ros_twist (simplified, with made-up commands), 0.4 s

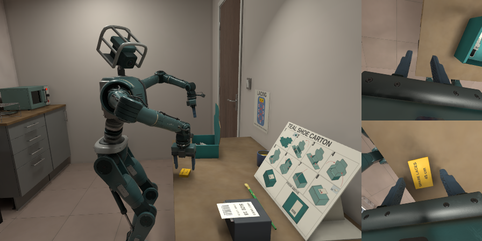R 359 -305 43, 5 17 -98, 95 -30 -1, 74. L 478 271 183, 13 -2 -99, -10 -99 0, 40. Base. Camera 296 -1334 507, 5 97 -22, 100 -6 -3

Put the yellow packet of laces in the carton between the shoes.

right_twist: {linear: {x: 0.002, y: 0.007, z: -0.059}, angular: {x: -0.01, y: -0.01, z: 0.01}}
right_gripper: {position: 0.064}
left_twist: {linear: {x: 0.000, y: 0.000, z: 0.000}, angular: {x: 0.00, y: 0.00, z: 0.00}}
left_gripper: {position: 0.040}
cmd_vel: {linear: {x: 0.000, y: 0.000}, angular: {z: 0.000}}
